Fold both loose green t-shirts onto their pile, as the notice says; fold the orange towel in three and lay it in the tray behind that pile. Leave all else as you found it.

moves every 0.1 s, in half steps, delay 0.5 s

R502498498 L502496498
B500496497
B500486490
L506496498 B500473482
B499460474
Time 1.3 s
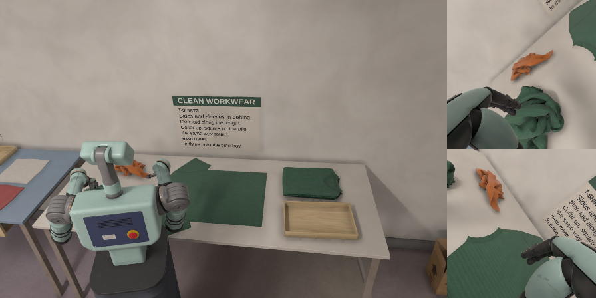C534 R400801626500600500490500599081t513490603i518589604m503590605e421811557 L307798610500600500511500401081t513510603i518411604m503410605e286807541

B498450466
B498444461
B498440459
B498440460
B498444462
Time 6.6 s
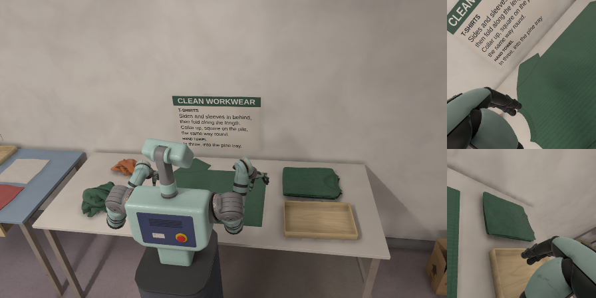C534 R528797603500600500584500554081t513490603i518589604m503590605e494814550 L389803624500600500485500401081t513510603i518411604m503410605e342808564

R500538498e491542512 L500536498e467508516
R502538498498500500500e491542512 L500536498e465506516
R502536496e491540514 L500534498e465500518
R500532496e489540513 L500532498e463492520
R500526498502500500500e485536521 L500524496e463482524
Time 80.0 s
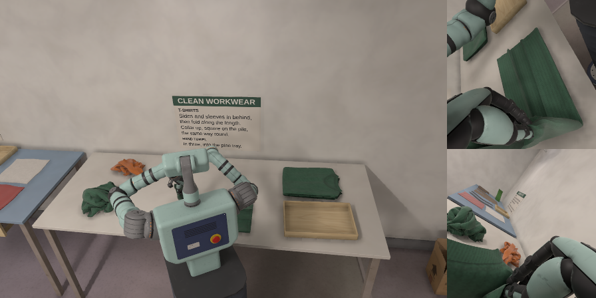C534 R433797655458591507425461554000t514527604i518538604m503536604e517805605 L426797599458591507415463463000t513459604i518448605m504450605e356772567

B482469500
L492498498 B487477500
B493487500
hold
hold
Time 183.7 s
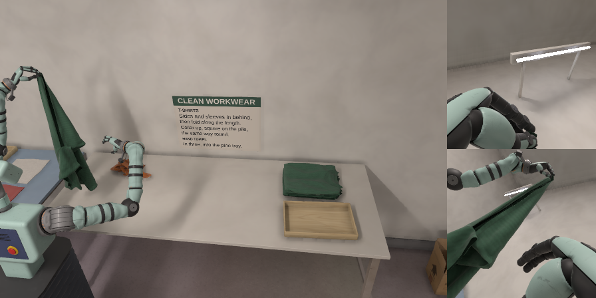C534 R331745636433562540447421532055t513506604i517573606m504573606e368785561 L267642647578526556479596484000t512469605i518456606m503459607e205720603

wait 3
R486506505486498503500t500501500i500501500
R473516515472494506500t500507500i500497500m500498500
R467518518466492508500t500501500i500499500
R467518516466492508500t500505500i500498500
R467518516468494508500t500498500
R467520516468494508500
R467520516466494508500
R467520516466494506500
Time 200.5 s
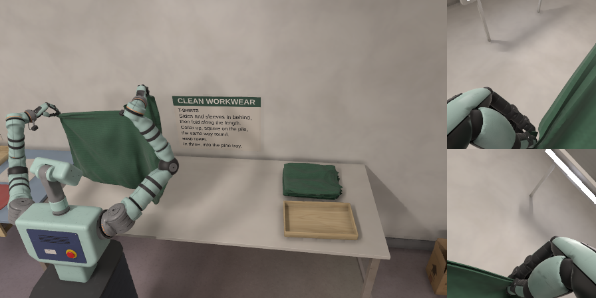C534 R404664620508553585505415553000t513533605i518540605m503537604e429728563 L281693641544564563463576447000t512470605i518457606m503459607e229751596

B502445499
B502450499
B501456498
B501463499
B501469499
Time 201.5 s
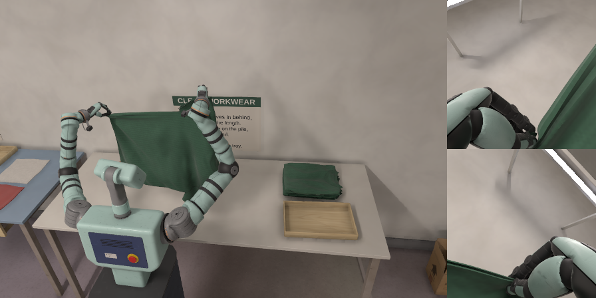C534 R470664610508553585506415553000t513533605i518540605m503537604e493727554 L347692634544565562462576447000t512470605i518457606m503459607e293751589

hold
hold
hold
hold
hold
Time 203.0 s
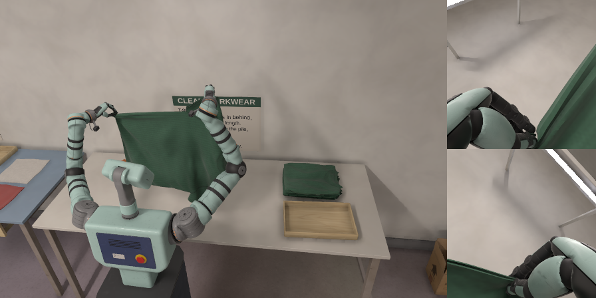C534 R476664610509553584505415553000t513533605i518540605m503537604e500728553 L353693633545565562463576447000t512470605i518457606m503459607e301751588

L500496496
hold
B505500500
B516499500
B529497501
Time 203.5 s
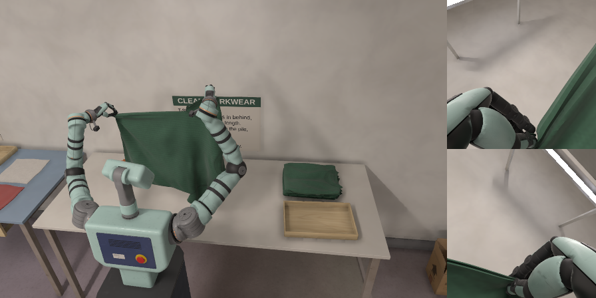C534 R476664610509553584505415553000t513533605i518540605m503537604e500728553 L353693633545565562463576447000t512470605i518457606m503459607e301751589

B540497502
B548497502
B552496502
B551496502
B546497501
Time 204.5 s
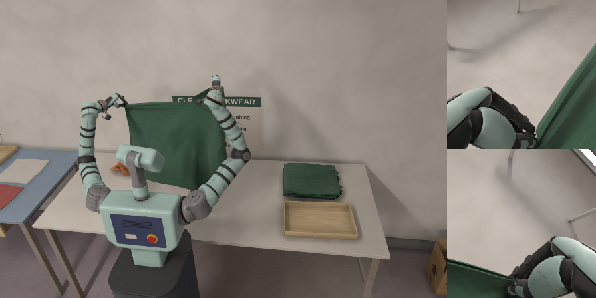C534 R483665643508553584505415553000t513533605i518540605m503537604e508727586 L360693665544565562463576447000t512470605i518457606m503459607e308751620

hold
hold
hold
hold
hold
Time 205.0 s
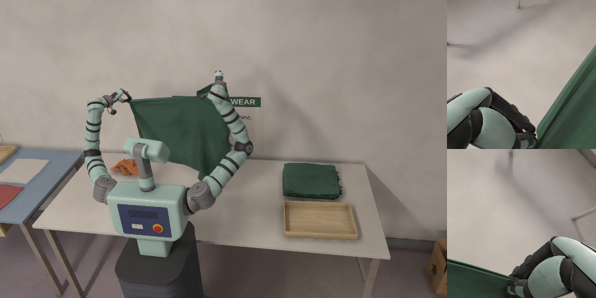C534 R485664648508553585505415552000t513533605i518540605m503537604e510727592 L362692671544564563463577447000t512470605i518457606m503459607e309750626

hold
hold
hold
hold
hold
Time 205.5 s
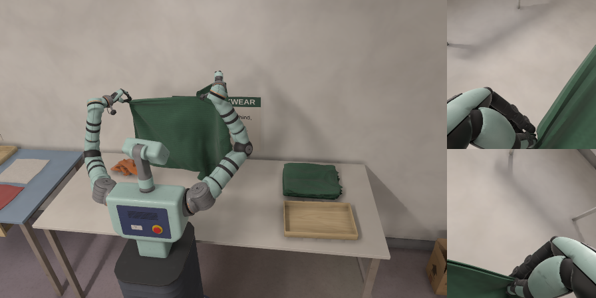C534 R485664650508553584505415553000t513533605i518540605m503537604e510728592 L362693672544565562463576447000t512470605i518457606m503459607e310751626

hold
R503500518504500500500 L501492516502498498500
R506502536508500498500 L504488536506496496500
R509506547508500498500 L505488546508496496500
R509506551506500500500 L507488546510494497500
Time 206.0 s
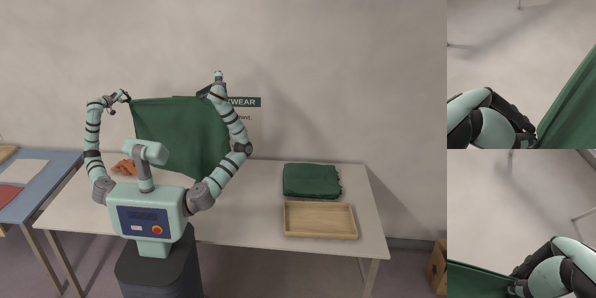C534 R485664649508553585505415553000t513533605i518540605m503537604e510728592 L362693671544564563463576447000t512470605i518457606m503459607e310751626

R507506548508502500500 L508490544510494497500
R507504546508502498500 L504488544508496494500
R508502544508500498500 L504488542508496494500
R508504544508500498500 L504488542510494495500e531508512
R506506544508500498500 L504488542510494495500e533506512
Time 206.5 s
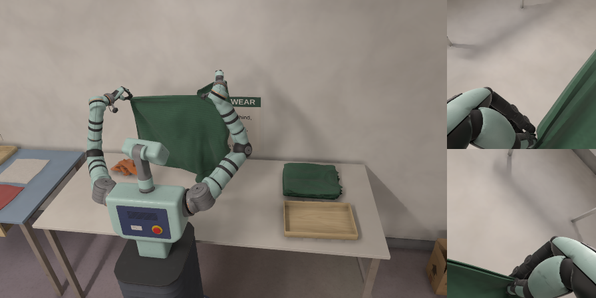C534 R486665658508549587505413549000t513533605i518540605m503537604e508731596 L363691680544561566466579449000t512470605i518457606m503459607e315751629

R507504546508500498500 L506488544508494496500
R507504546510500501500 L506488544508494496500
R507504546510500501500 L506488544510494495500
R508504544508500498500 L506488544510494495500
R506504544508500498500 L504488542508494494500
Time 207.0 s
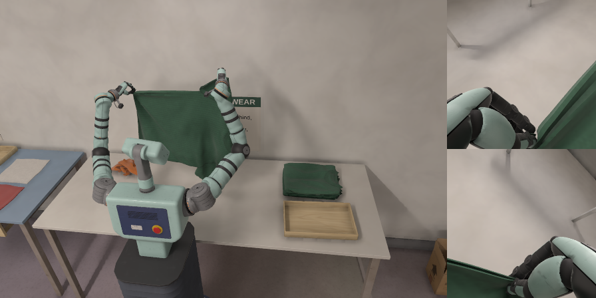C534 R488667671509544589504410544000t513533605i518540605m503537604e506734598 L364689692544554572471584454000t512470605i518457606m503459607e321752631

R505504546508502498500 L504488542508496494500
R507504546508502498500 L504488544510496495500
R508504544508500500500 L506488544510494495500
R508504544508500500500 L506488542510494497500
R507504546508500498500 L506488542508494496500
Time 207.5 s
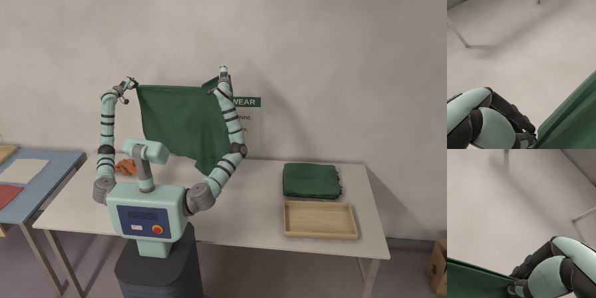C534 R490669685509538592504407538000t513533605i518540605m503537604e503737602 L365686706542547578477588460000t512470605i518457606m503459607e328751633

R507504546508500498500 L506486544508494494500
R506504544508500500500 L504486542510494495500t507458474
R506504540508500500500 L502488538508494494500
R505500522 L501492522506496496500
hold
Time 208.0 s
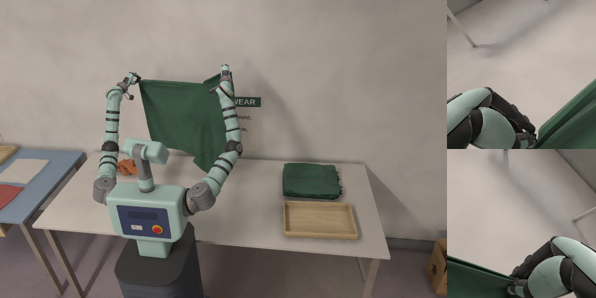C534 R493671701510531595503405531000t513533605i518540605m503537604e496735605 L367683721541538583482592466000t512470605i518457606m503459607e335745634

R498496494 Li496528483
hold
Ri495473482
hold
hold
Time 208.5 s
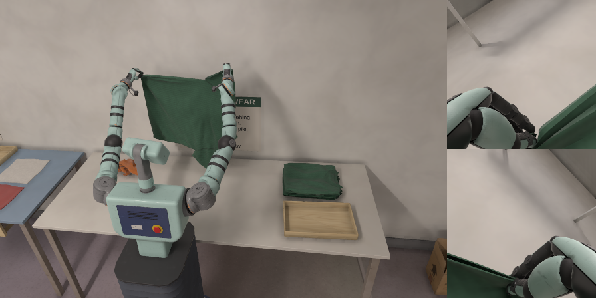C534 R494672712510526596503403526000t513533605i518540605m503537604e490730607 L368681732539531587487595472000t512469605i518457606m503459607e340738633

hold
R498498492
hold
hold
R500498494
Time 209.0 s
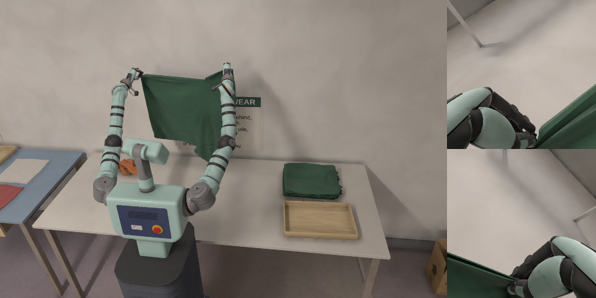C534 R494672711510526596503403526000t513533605i518540605m503537604e489730607 L368681731538531587487595472000t512469605i518456606m503459607e340738633

hold
hold
hold
hold
hold
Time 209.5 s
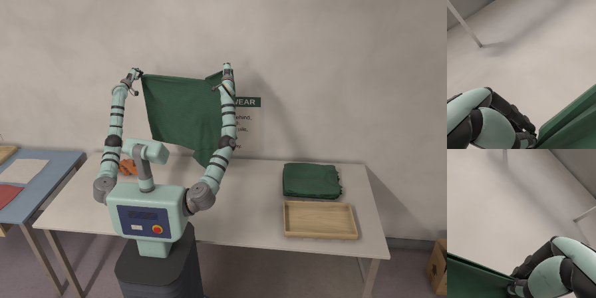C534 R494672711510526596503403526000t513533605i518540605m503537604e490731607 L368681731538531587487595472000t512469605i518456606m503459607e340738633

hold
hold
hold
hold
hold
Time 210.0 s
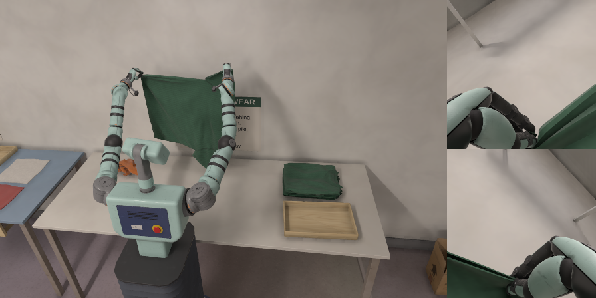C534 R494672711510526596503403526000t513533605i518540605m503537604e490731607 L368681731538531587487595472000t512469605i518456606m503459607e340738633

hold
hold
hold
hold
hold
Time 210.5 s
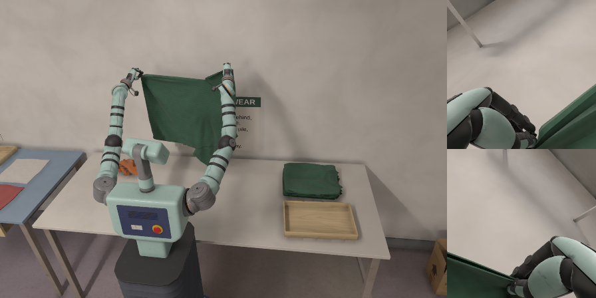C534 R494672711510526596503403526000t513533605i518540605m503537604e490731607 L368681731538531587487595472000t512469605i518456606m503459607e340738633

hold
hold
hold
hold
hold
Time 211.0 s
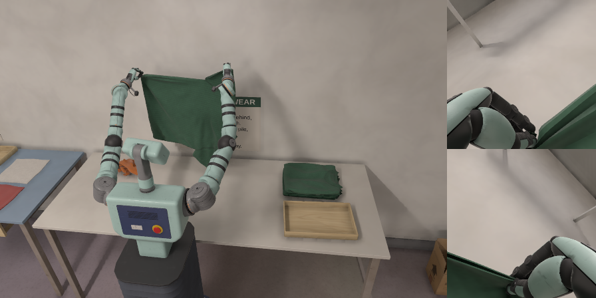C534 R494672711510526596503403526000t513533605i518540605m503537604e490731607 L368681731538531587487595472000t512469605i518456606m503459607e340738633

hold
hold
hold
hold
hold
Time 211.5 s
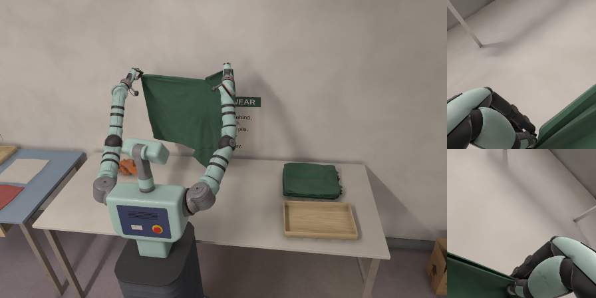C534 R494672711510526596503403526000t513533605i518540605m503537604e490731607 L368681731538531587487595472000t512469605i518456606m503459607e340738633

hold
hold
hold
hold
hold
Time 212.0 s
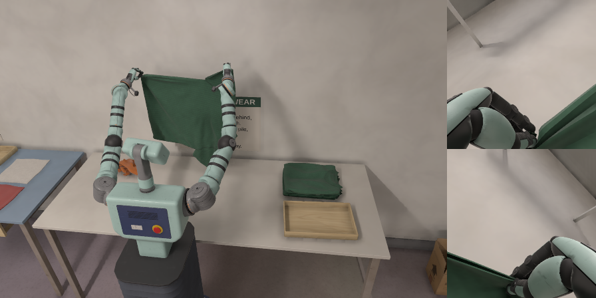C534 R494672711510526596503403526000t513533605i518540605m503537604e490731607 L368681731538531587487595472000t512469605i518456606m503459607e340738633

hold
hold
hold
hold
hold
hold
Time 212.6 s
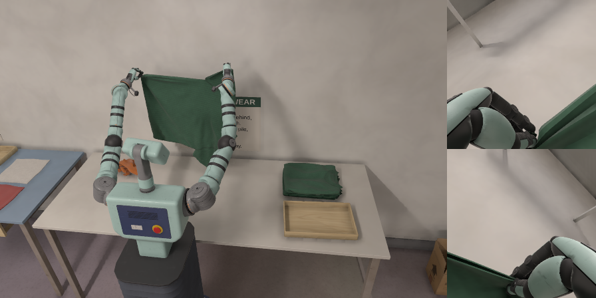C534 R494672711510526596503403526000t513533605i518540605m503537604e490731607 L368681731538531587487595472000t512469605i518456606m503459607e340738633

hold
R500504502 L502510502498500500500
R501510510498502500500 L503522510
R501512514 L503528514498500502500
R501512514498500500500 L503528514498500502500
R501512514496500500500 L505526512498500502500
R500512508496500500500 L504526506498500502500
R499522486496500500500 L501534488496500502500
R494532466494498502500e564564498 L498544468492500504500
R496538458494498502500 L496550460492500504500
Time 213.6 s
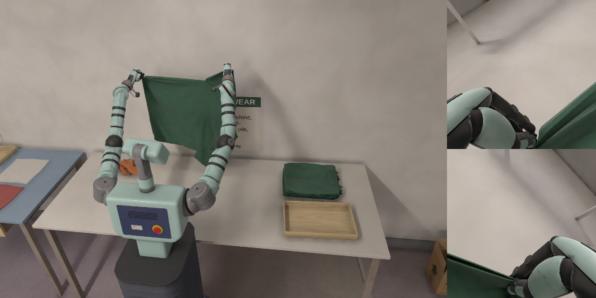C534 R495675715510527596503404527000t513533605i518540605m503537604e487729607 L369686735538533586486594470000t512469605i518456606m503459607e341739634

R494538458492498502500 L496548458494500504500
R492538458492498502500 L496550460492500504500
R492536458494500500500 L494548460492502504500t507458473
R492536460492500500500 L494548462492502504500
R492536460492498502500 L494548462492500504500
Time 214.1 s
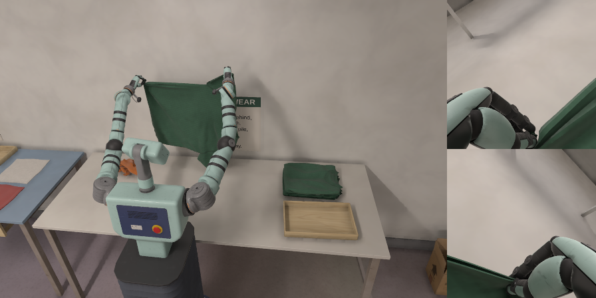C534 R494682713510532594503405532000t513533605i518540605m503537604e495737606 L369697734537538585484592465000t512469605i518456606m503459607e337752635

R494536460492498502500 L494548462492500504500e489554489
R494536460492498500500 L496548462492502504500
R494536460492498500500 L496548462492502504500
R494534460492498502500 L494546462492500504500
R492534460492498502500 L494548462492500504500
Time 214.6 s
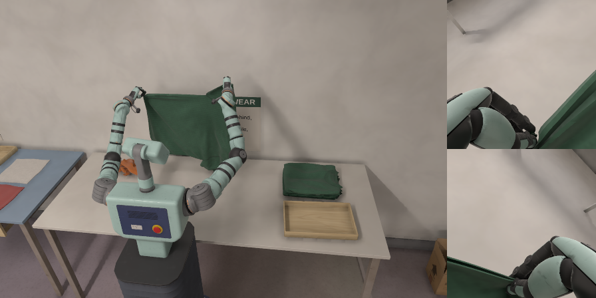C534 R493693703509538592503408538000t513533605i518540605m503537604e505750603 L368712724536545582481589459000t512470605i518457606m503459607e330769633

R494534460492500502500 L494550464492500504500
R494536462492500502500 L494550464492500504500
R494536462492498500500 L494548462490502503500
R494536458492498500500e526518471 L494544460490502503500
R492538456492498502500 L492540456492500504500i496528483
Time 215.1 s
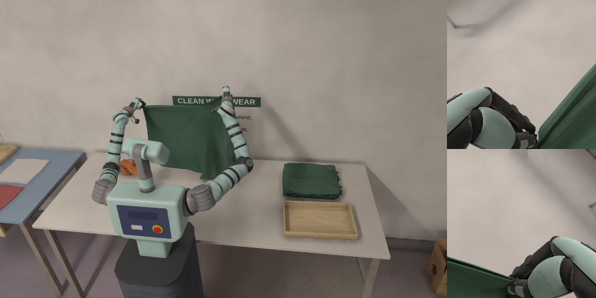C534 R491704693507545589503411545000t513533605i518540605m503537605e512759597 L366726714534552578479585453000t512470605i518457606m503459607e326782629

R493538454490498501500 L493540454492500504500
R493536454490498499500 L493540454490500503500
R493538454492496500500t506541473 L493540454490500503500
R493538454492496502500 L492540456492500506500
R492538456490498501500 L492540456492500506500e488530471
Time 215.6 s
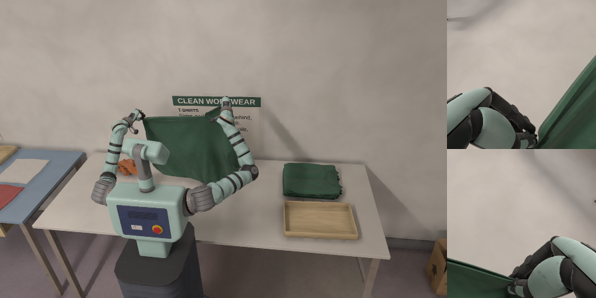C534 R490715682506551586503414551000t513533605i518540605m503537605e518766590 L365740704533559574476581446000t512470605i518457606m503459607e321793622

R492538456490498499500 L490540455490502503500
R492538456490498499500 L492540456490502503500
R493538454490498499500 L492542456490500505500
R493538454490498501500 L492540456490500503500
R492536456492498502500 L492540456492500504500
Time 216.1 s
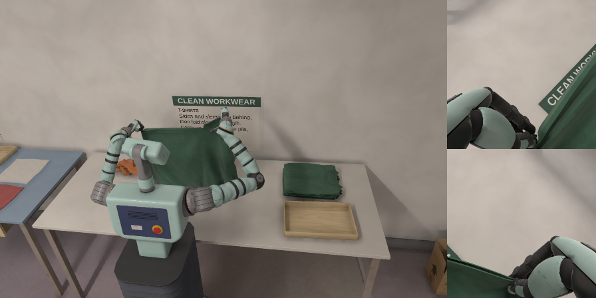C534 R488725671504556583502417556000t513533605i518540605m503537605e523771583 L363751693530565570474576441000t512470605i518457606m503459607e316800616

R492536456492498500500 L492540456492500504500
R492538456490498499500 L492540456490500503500
R492538456490496499500 L492540456490500505500
R492538456490496499500 L492540456490500505500e490526463
R492538456490498501500 L492540456492502504500e492526460
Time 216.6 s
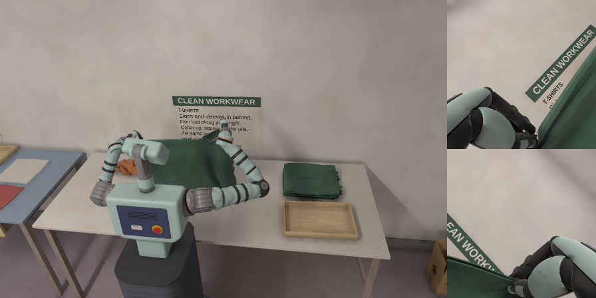C534 R486738658502564577501423564000t513533605i518540605m503537605e529775571 L361764679528572563471569434000t512470605i518457606m503459607e311809605

R492538456492498502500 L492540456492502504500
R490538455492498500500 L492540456490500503500
R492534460490498499500 L492538460490500503500
R495520476 L495522476
L498506492498500502500
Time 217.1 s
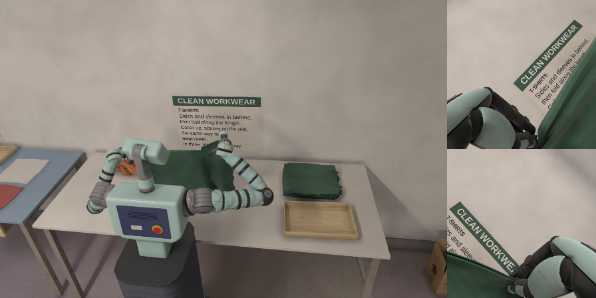C534 R484748647500569572499428569000t513534605i518540605m503537605e532778562 L360775668525577558469563429000t512470605i518458606m503459607e308814596

hold
L498498500
L498496498
R498496494
hold
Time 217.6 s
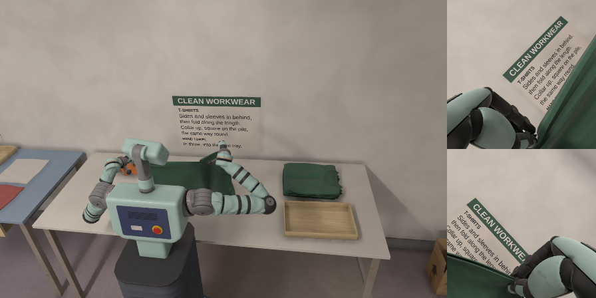C534 R482758637499574567499433574000t513534605i518540605m503537605e534781552 L358785658523582553467558425000t512470605i518458605m503460606e305818585

hold
hold
hold
hold
hold
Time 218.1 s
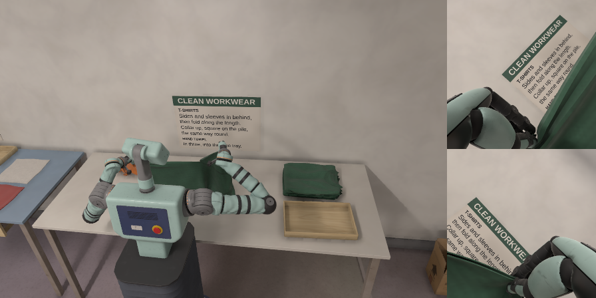C534 R482759637499574567499433574000t513534605i518540605m503537605e534781552 L358786658523582552467557425000t512470605i518458605m503460606e305818586

hold
hold
R500496498
hold
hold
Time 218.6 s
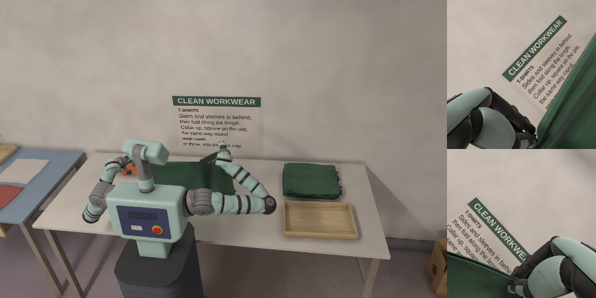C534 R482759637499574567499433574000t513534605i518540605m503537605e534781552 L358786658523582552466557425000t512470605i518458605m503460606e305818586

hold
hold
hold
hold
hold
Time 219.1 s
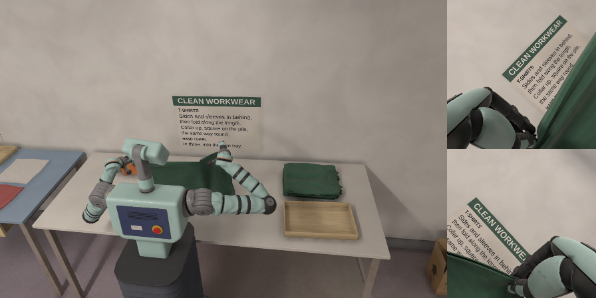C534 R483759637499574567499433574000t513534605i518540605m503537605e534781552 L358786658523582552466557425000t512470605i518458605m503460606e305818586

R500484508502500500500 L499476512504500498500
R501474518504502500500 L501456526508500496500
R503470524504502500500 L502448532508500496500
R503470524506500500500 L500448532508500496500
R503470522506500500500 L500446530510500495500e514484539
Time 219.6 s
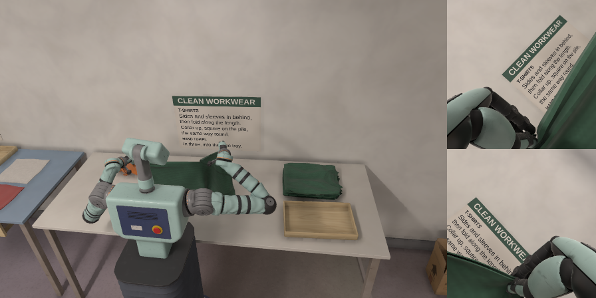C534 R483759637499574567499433574000t513534605i518540605m503537605e534781552 L358786658523582552466557425000t512470605i518458605m503460606e305818586

R503470520506502500500 L500446528510500495500
R503468520506502500500 L500448528510500497500
R503470520506502498500 L500448530510500497500
R501470522506502498500 L500448530510500497500
R501470522506500500500 L502448530510498497500
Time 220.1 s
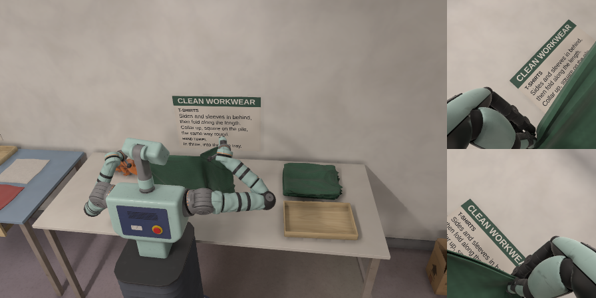C534 R483752643499572570499430572000t513534605i518540605m503537605e533777558 L359774666525578557468563429000t512470605i518458606m503460606e306812597

R503468522506500500500 L502448530510498495500
R503468522506502500500 L500448530510500495500
R503470520506502500500 L500448528510500497500e520480531
R501470520508500500500 L498448530510500497500
R493470524508502500500 L492450532508500496500
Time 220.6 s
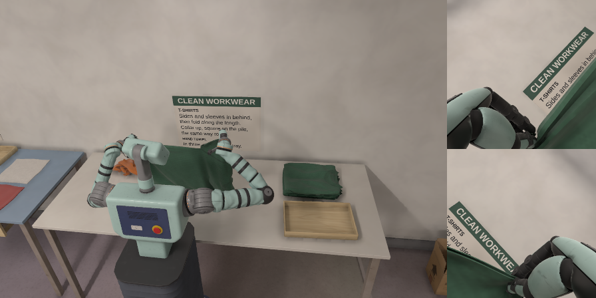C534 R484745650501568573500427568000t513534605i518540605m503537605e532775565 L359760675528572564470570435000t512470605i518458606m503460607e309805607

R485468525506502500500 L484454531508500496500
R481468525506502498500 L480456529508500496500
R479468525508502498500 L480456529508498496500
R479468525508502500500 L480456531508498496500
R483470525506502500500 L482456531508500496500
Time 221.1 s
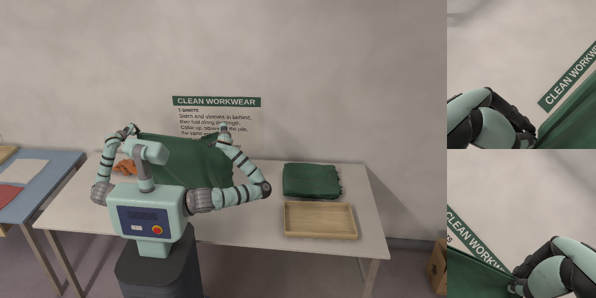C534 R485737657501564577501423564000t513534605i518540605m503537605e529772573 L360747685531565569473576441000t512470605i518457606m503459607e312798616

R483470525506502500500 L482456531510500497500
R481468525508502500500 L482456531510500497500
R481468525508502500500 L480456531508498496500
R481470525508502498500 L480456529508498496500
R483470525508502498500 L482456529508500496500
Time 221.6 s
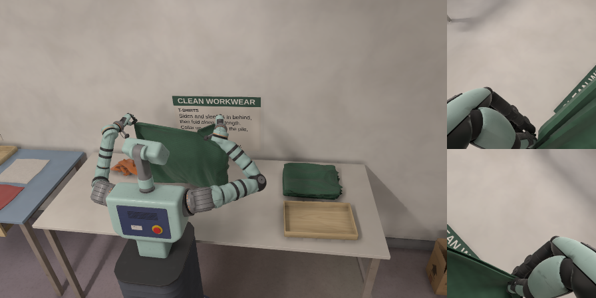C534 R480730665503560580502420560000t513534605i518540605m503537605e524770582 L355736694532560573475580445000t512470605i518457606m503459607e313791620

R481472523506502500500 L482460529506500496500
R475482515 L475482519e508490506
R470496504 L470506506e496506496
R468502500 L468516502498500502500e487512489
R466500500500502500500 L464518502
